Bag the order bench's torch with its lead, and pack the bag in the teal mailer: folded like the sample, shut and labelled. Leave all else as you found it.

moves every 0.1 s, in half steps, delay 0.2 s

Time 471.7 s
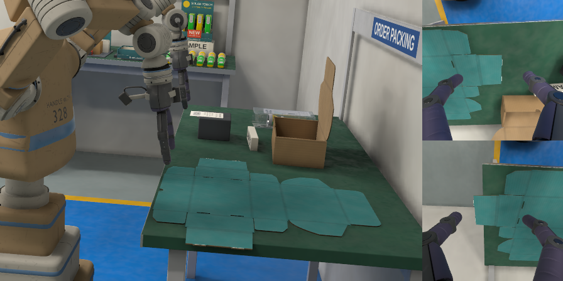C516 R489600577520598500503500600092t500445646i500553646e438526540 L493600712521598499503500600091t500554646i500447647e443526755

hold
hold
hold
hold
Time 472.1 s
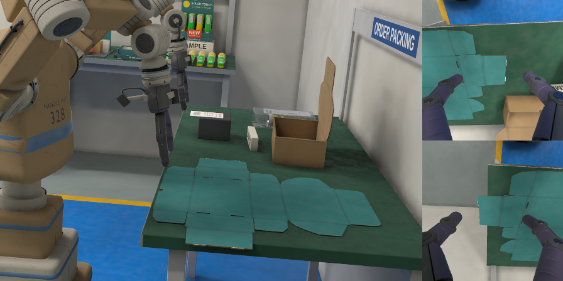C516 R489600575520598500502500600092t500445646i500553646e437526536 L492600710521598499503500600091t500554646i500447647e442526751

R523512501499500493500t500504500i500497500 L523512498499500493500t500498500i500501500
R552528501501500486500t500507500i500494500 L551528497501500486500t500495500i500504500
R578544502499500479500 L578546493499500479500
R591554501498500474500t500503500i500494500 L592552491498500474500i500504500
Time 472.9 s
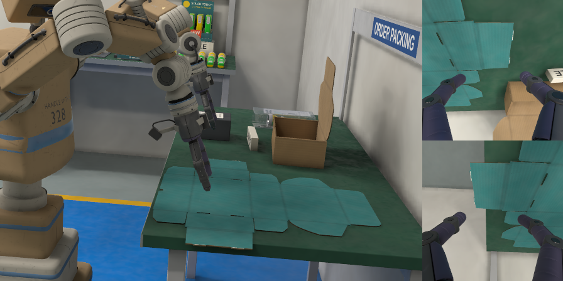C516 R513614575540592499502500600077t500451646i500545646e448534538 L517614708541591499503500600081t500549646i500452647e452534748

R581558499500500473500t500504500i500495500e542572502 L582560495500500473500i500504500e544572492
R571560497500500476500t500504500i500495500 L572560496500500476500i500504500
R558552498499500479500t500504500i500495500 L558552498498500480500i500505500
R541538500499500484500t500505500i500495500 L540538499498500483500i500505500
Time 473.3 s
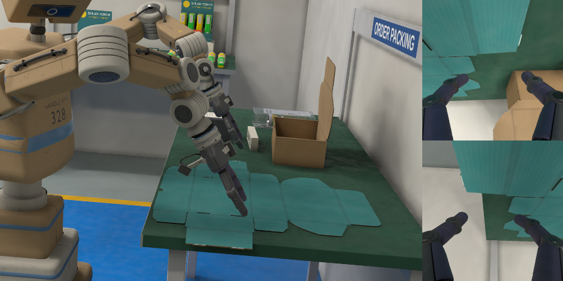C516 R533627576556583498503500600068t500455646i500540646e457546540 L536627707556583499503500600079t500552646i500456647e462546745

R520518501499500490500t500505500i500495500 L520518501i500505500
R504504499t500505500i500495500 L506504500i500505500
Rt500505500i500495500 Li500505500
Rt500505500i500495500 L497498500i500505500
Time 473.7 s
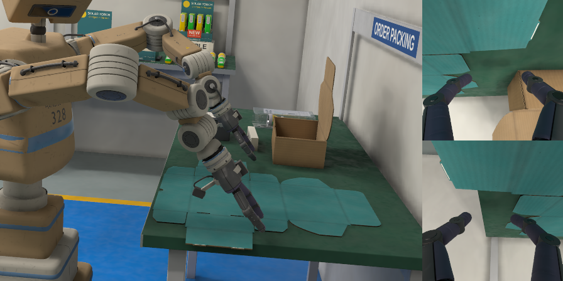C516 R541634576563577498503500600057t500461646i500534646e461554542 L544634707563577499502500600074t500552646i500461647e466555744

R499498501t500505500i500495500 Li500505500
Rt500505500i500495500 Li500505500
Rt500505500i500495500 Li500506500
Rt500505500i500495500 L497498497i500506500
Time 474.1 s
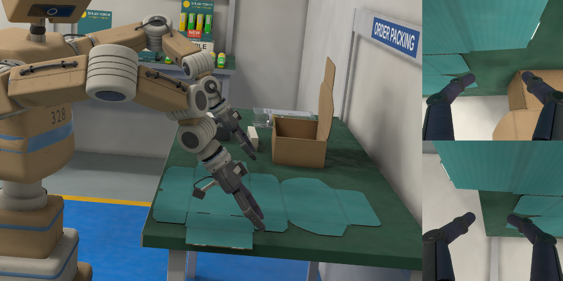C516 R541634575564577498503500600046t500466646i500529646e461555542 L544634707564577498502500600069t500552646i500467647e466555744

Rt500505500i500496500 Li500506500
Rt500505500i500496500 Li500506500
Rt500505500i500496500 Li500506500
Rt500505500i500496500 Li500506500
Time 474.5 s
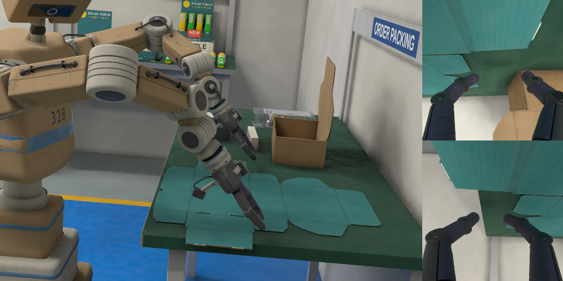C516 R541634575564577498503500600035t500473646i500523646e461555542 L544634706564577498502500600062t500552646i500473647e466555744

Rt500505500i500496500 Li500506500
Rt500505500i500496500 Li500506500
Rt500505500i500496500 Li500506500
Rt500505500i500496500 Li500506500
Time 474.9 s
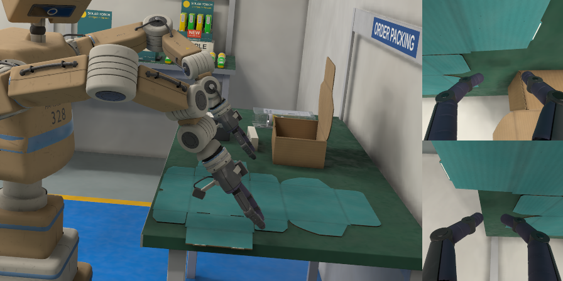C516 R541634575564577498503500600024t500479646i500519646e461555542 L544634706564577498502500600056t500552646i500480647e466555744

Rt500505500i500496500 Li500506500
Rt500505500i500496500 Li500506500
Rt500505500i500499500 Li500506500
Rt500505500i500501500 Li500506500
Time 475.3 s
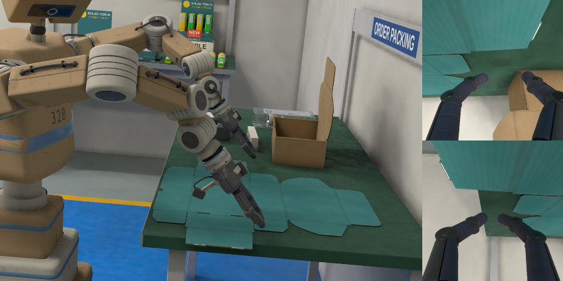C516 R541634575564577498503500600014t500485646i500515646e461555542 L544634706564577498502500600049t500552646i500487647e466555744

Rt500505500i500502500 Li500506500
Rt500505500 Lt500495500i500503499
Rt500505500 Lt500490499i500508496
Rt500502499i500496499 Lt500493500i500502500
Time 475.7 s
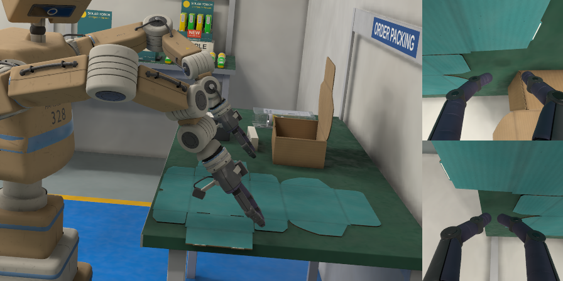C516 R541634575564577498503500600008t500491646i500515646e461555542 L544634706564577498502500600042t500552646i500493647e466555744

Rt500504498i500490497 Lt500494500
Rt500501500i500496500 Lt500495500
Rt500501501i500497501 Lt500495500
Ri500498501 Lt500495500
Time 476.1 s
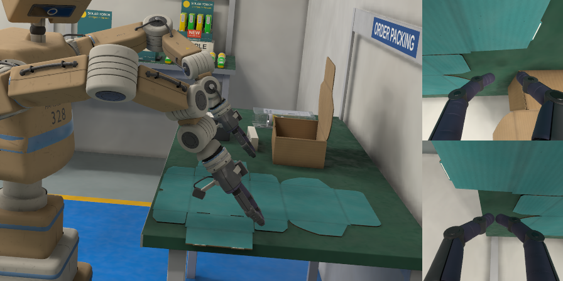C516 R541634575564577498503500600000t500495645i500510645e461555542 L544634706564577498502500600031t500543646i500496647e466555744

Ri500496500 Lt500495500
Ri500495500 Lt500495500
Ri500495500 Lt500495500
Rt500503499i500497499 Lt500495500
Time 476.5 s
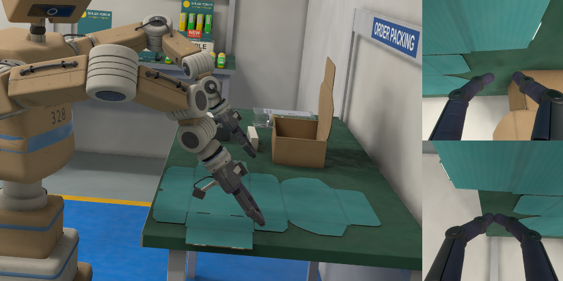C516 R541634575564577498503500600000t500495646i500509647e461555542 L544634706564577498502500600025t500537646i500495647e466555744

Rt500505498i500494497 Lt500495500
R499510499 L499508499t500495500
R501526499t500504498e507534496 L500524497t500495500
R503532497 L503532497t500495500
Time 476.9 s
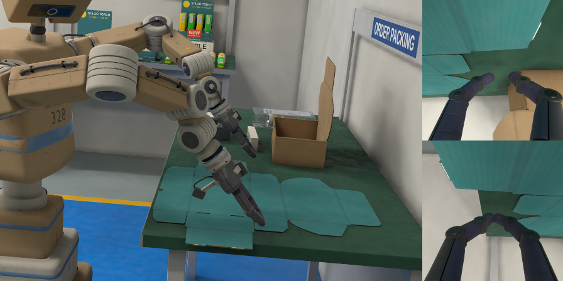C516 R541634575564577498503500600000t500495646i500508647e461555542 L544634706564577498502500600019t500531646i500495647e466555744

R502528496 L501530499t500495500e509532498
R499522499t500503498i500495498 L499522499t500495500e507534502
R496514501 L497514500t500495500e504520499
R496508501 L499508501t500495500e503512497
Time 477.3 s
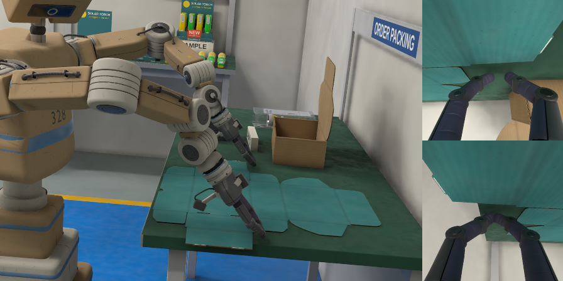C516 R542641575563577498503500600000t500495646i500508647e463560541 L545641706563577499502500600013t500525646i500495647e467560743

Rt500504498i500494497 Lt500495500
Rt500508496i500488494 Lt500494500
Rt500512495i500483492 Lt500494500
Lt500494500
Rt500511495 L497502497t500493499
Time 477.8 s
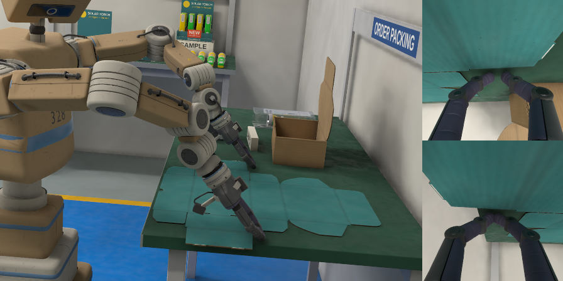C516 R542643575564577498503500600000t500495646i500507646e463562541 L545643706564577499502500600008t500520647i500495647e468562744

Lt500493499
Lt500492499
hold
Lt500492499
Rt500506497i500491496 Lt500492499
Rt500502499i500497499 Lt500492499
Lt500492499
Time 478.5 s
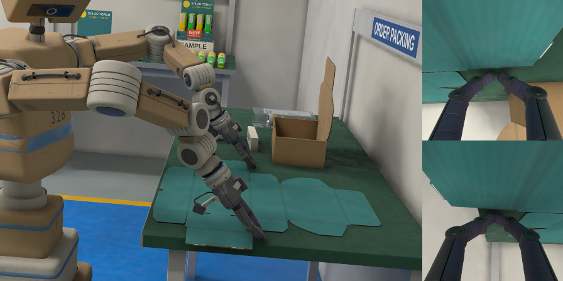C516 R542643575564577498503501600000t500496646i500507646e463562541 L545642706564577499502499600002t500514647i500495647e468562743

Rt500503498i500496498 Lt500493497i500506497
Rt500507496i500489495 L496502496499502501500t500489495i500512494
R487500501t500511494i500485492 L487502495t500488494i500515492
R474500502t500511495 L475498496t500487494i500516492
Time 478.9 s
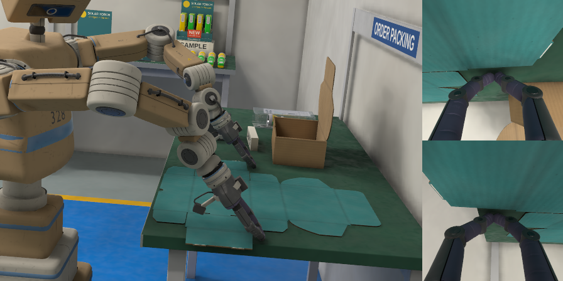C516 R542643575564577498503500600000t500495646i500508646e463562541 L545642706564577499502499600000t500510647i500496647e468562743

R459498500501500507500i500485493 L459498500500500506500t500489495i500513493
R446496501501500513500 L448496502500500511500t500497498i500503498
R432498503501500518500i500484493 L438496503501502518500t500496498i500505498
R422498504501502521500t500511495 L429498503501502521500t500492497i500511495e491480508
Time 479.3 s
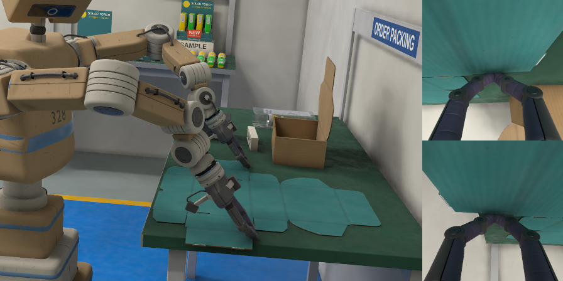C516 R536643575562579498503500600000t500496645i500507646e462561539 L540642706562578499503500600000t500508646i500497646e467561745

R418498502500502524500 L426498503500502524500t500492497i500510496e491478505
R415498502500502524500 L425496504502500526500t500494498i500508497
R419498504500502524500e492480497 L426498503500500524500t500493497i500510496
R426498503502502523500e493482498 L433498501501502521500t500492496i500511494
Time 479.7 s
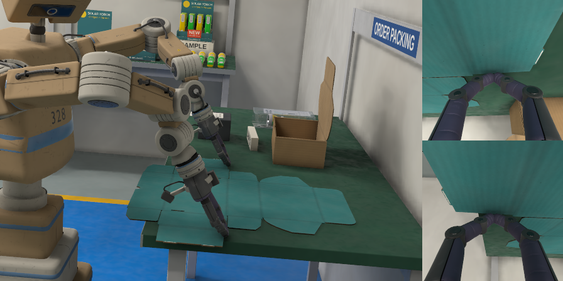C516 R520642576549587498504500600000t500496645i500507646e459557536 L524642706549587498504500600000t500508646i500496646e464557748

R440498503501500518500 L445498502502502517500t500491496i500513494
R453496502499500514500 L459496503501500513500t500490495i500514492
R476478500500500508500 L480478502500500508500
R497456500 L499456501t500489495i500515492
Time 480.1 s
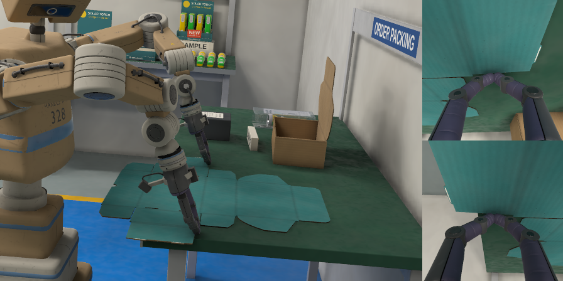C516 R505642576537593498504500600000t500496645i500507646e457553535 L511642707537593498505500600000t500508646i500497646e462554750

R508442500 L507442499i500516492
R511440500 L509440498
R507458502 L507458499
hold
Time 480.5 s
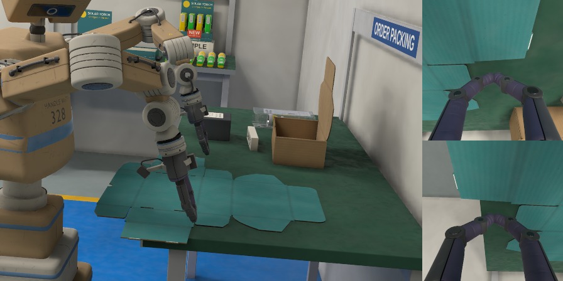C516 R505633576535594499504500600000t500496645i500507646e455549535 L511633707534594498505500600000t500508646i500497646e460550751

R500496500 L500496500
Rt500506498i500491496 Lt500494497i500509496
Rt500502499i500496498 Lt500498499i500503499
Rt500502499
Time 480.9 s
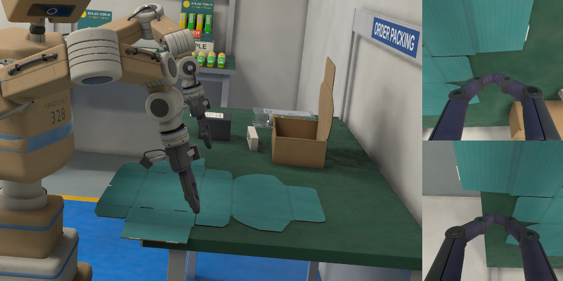C516 R506630576534594498504500600000t500496645i500507646e454547535 L512630707534594498505500600000t500508646i500497646e459547750

R497498500i500496498 Li500503498
R497498497t500502498i500496498 Lt500497498
hold
R497498500
Lt500498499
Ri500497499
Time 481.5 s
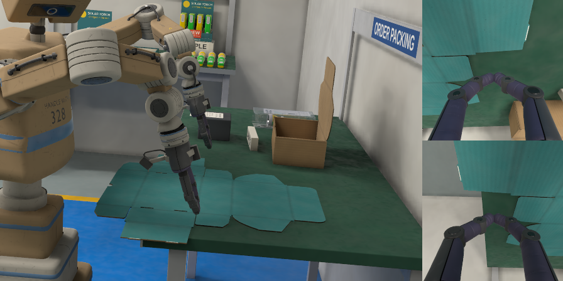C516 R506630576534594498504500600000t500494645i500508646e454547535 L512630707534594498505500600000t500509646i500496646e459547750

R501498501504506502500 L490498493t500499499i500501499
R508498500515516505500 L476498471501504504500t500509500i500490501
R518498499528530507500 L458496446501506507500t500522501i500474502e514484460
R527500500538540509500 L441496424501508510500t500525501i500469501e518480446
R530500503545548510500 L432496411502510511500t500520500e521482434
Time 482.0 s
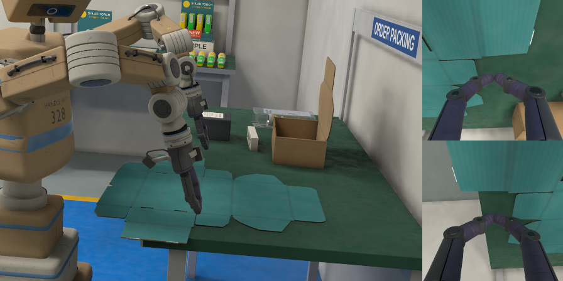C516 R507630576532595503513493599000t500494645i500508646e454548534 L509630703532595498507500600004t500513645i500492646e460547749

R531500501548550511500t500502499 L430498409502512514500e521488429
R531500501548552511500 L429498411502512514500e519490423
R530500503548550511500 L429498411501512513500t500501500e515492421
R530500503548550511500 L430498409501510513500e512494418
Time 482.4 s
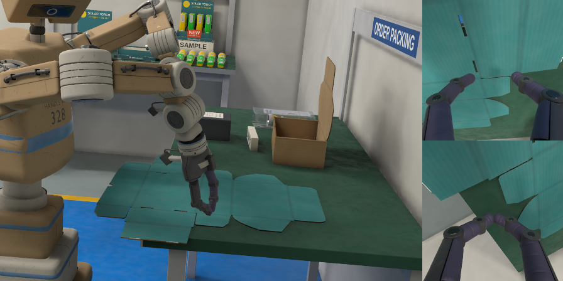C516 R514631577529593523548465581000t500494645i500508646e452554528 L494630684524597498514499599055t500537646i500465647e464542735

R530500503548550511500 L430498409501510513500t500499500i500501500e508496417
R528500504546550509500 L436504418501510513500
R528502504546548509500 L447522437500508511500
R529502505548550511500e485540481 L461538454500506508500
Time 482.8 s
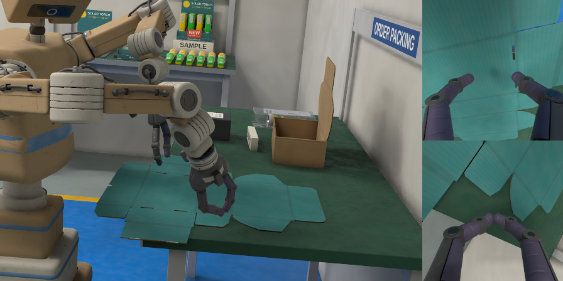C516 R521631578534584543575449541000t500494645i500508646e449563522 L480630664515599498522499598056t500537646i500464647e466540717

R528500507545550510500 L482548481
R528500507548552511500 L494548497
R528502507548550511500 L499534501
R527506505546544509500 L499518501
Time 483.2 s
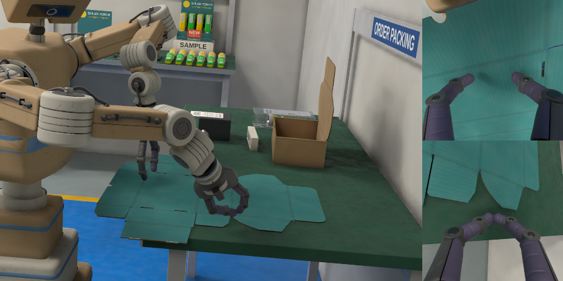C516 R528632579546570555586450491000t500494645i500508646e446571518 L473639655510599498525499597055t500537646i500464647e468545706

R524514508548538508500 L497512503
R520520506548528505500 L498510504
R514526506542516502500 L500508503
R509528510534506499500
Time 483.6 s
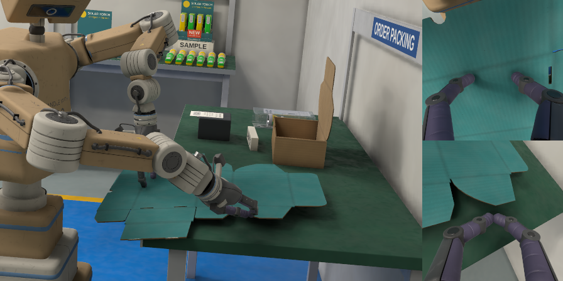C516 R535634580559553560580468450000t500494645i500508646e443581516 L473643655511599498525499597055t500536646i500465647e470549705

R510526523530500497500
R512524540524500497500
R512518560517500498500e525534534 Lt500500501
R507512567511500498500e527524532
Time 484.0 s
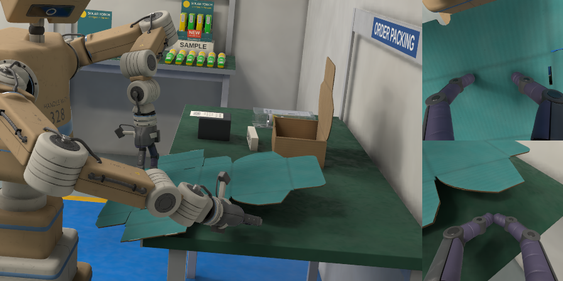C516 R538640584562537569578482440000t500494645i500508646e442592518 L473643655511599499525499597055t500536645i500465647e470549704

R503506562
R500502544 L499504501497502500500
R499496523500500500500 L499498501496504498500
L501490501494506497500t500500501
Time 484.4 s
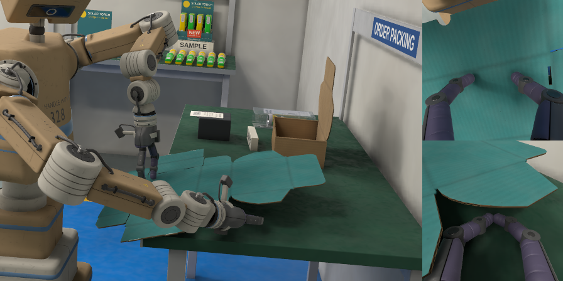C516 R539643597562531572578486439000t500494645i500508646e447598524 L473643655511599499525499597054t500536646i500465647e470549704

L508478503495510491500
L520470504494516484500
Rt500504499i500495498 L535470503488524473500
R497496503t500506498i500492497 L548478502484528465500
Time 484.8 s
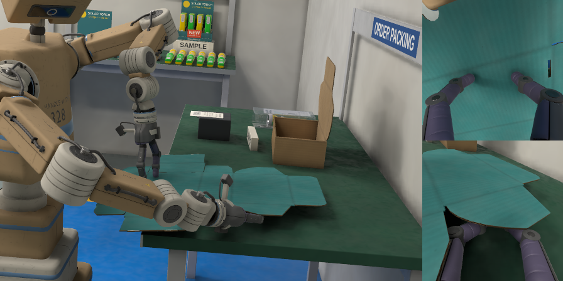C516 R540643598562531572578486439000t500494645i500508646e448599525 L475640655515599495531500595054t500536647i500465647e469548706

Rt500505498i500493497 L554494502480526461500e505506544
Rt500505498 L547510503480520464500
L527520503485512475500
Rt500505498i500492497 L510526502492504486500t500500499
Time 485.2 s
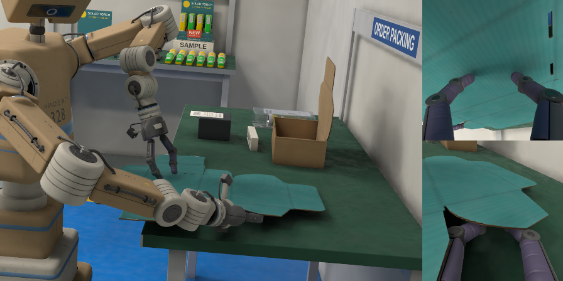C516 R540643599562531572578486439000t500495645i500508646e448598525 L486638655538590479548500588054t500536647i500465647e469546713

Rt500506498 L501522501496500493500
L499518501499500496500
Ri500491496
Rt500507497i500489495
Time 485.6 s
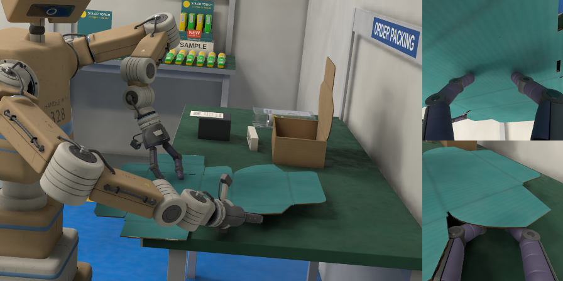C516 R539643599562531572578486439000t500495646i500508646e448599525 L489641655546585473551500586054t500536646i500465647e471551716

Rt500509496i500487494 Lt500500501
Rt500510496i500486494 Li500499501
R497490503499498496500t500511495i500484493 L498510504500500500500
R494478505499492484500 L498510504497502497500
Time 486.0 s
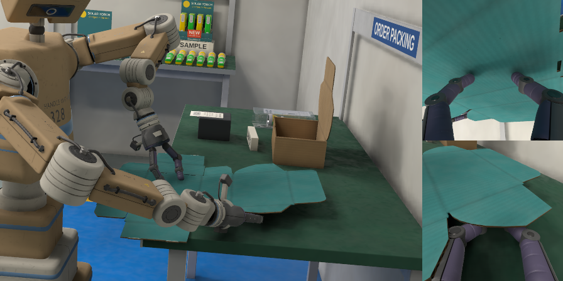C516 R539643599562531572578486439000t500496646i500507646e448599525 L489642655546584472551500586054t500536646i500465646e471552716

R493464510500486470500t500506497i500491496 L497510503495502491500
R488452514498480456500t500502499i500496498 L497510503492502488500
R482448519496474452500t500501499 L497510503491502487500
R479448525495470450500i500496498 L496512504489504485500
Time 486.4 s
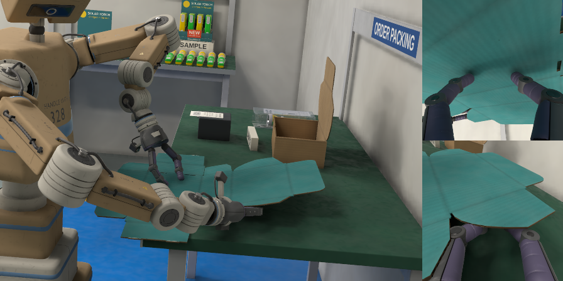C516 R539638600561521576578472445000t500496646i500508647e447600525 L489642655551581469552500585054t500536646i500464646e472553716

R475450529492468450500 L494512503489504485500t500501501
R472450529489468450500 L496512501492502488500
R468452527488468451500 L496510501495502491500
R465456527486468453500
